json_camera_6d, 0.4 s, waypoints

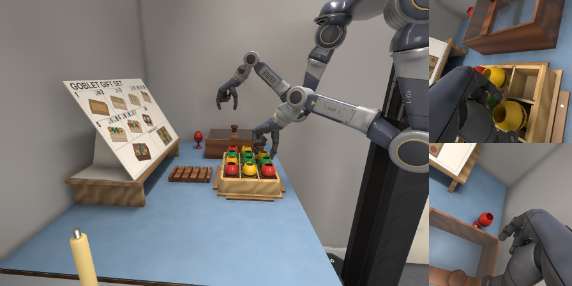R 60 -173 1010, 4 94 35, -96 -6 28, 39, tips 15 9 125, 16 82 126, 6 44 74, -10 40 66, -21 39 59. L 181 37 782, -12 97 19, 64 22 -74, 35, tips 15 -11 125, 15 -77 125, 7 -44 68, -10 -42 59, -22 -41 54. Base. Camera 364, -1 -95 -30
{"right": {"position": [0.060, -0.173, 1.010], "rotation": [-0.287, 0.347, -0.893, -0.957, -0.062, 0.283], "gripper": 0.039, "thumb": [0.015, 0.009, 0.125], "index": [0.016, 0.082, 0.126], "middle": [0.006, 0.044, 0.074], "ring": [-0.010, 0.040, 0.066], "little": [-0.021, 0.039, 0.059]}, "left": {"position": [0.181, 0.037, 0.782], "rotation": [0.760, -0.038, 0.648, 0.639, 0.222, -0.736], "gripper": 0.035, "thumb": [0.015, -0.011, 0.125], "index": [0.015, -0.077, 0.125], "middle": [0.007, -0.044, 0.068], "ring": [-0.010, -0.042, 0.059], "little": [-0.022, -0.041, 0.054]}, "base": [0.000, 0.000, 0.000]}

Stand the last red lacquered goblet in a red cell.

{"right": {"position": [-0.027, -0.149, 1.046], "rotation": [-0.463, 0.368, -0.806, -0.884, -0.126, 0.451], "gripper": 0.040, "thumb": [0.015, 0.009, 0.125], "index": [0.015, 0.085, 0.125], "middle": [0.006, 0.043, 0.074], "ring": [-0.010, 0.040, 0.067], "little": [-0.021, 0.039, 0.060]}, "left": {"position": [0.174, -0.014, 0.740], "rotation": [0.721, -0.065, 0.690, 0.686, 0.212, -0.697], "gripper": 0.039, "thumb": [0.015, -0.009, 0.125], "index": [0.015, -0.084, 0.125], "middle": [0.007, -0.044, 0.073], "ring": [-0.010, -0.041, 0.063], "little": [-0.022, -0.041, 0.058]}, "base": [0.000, 0.000, 0.000]}
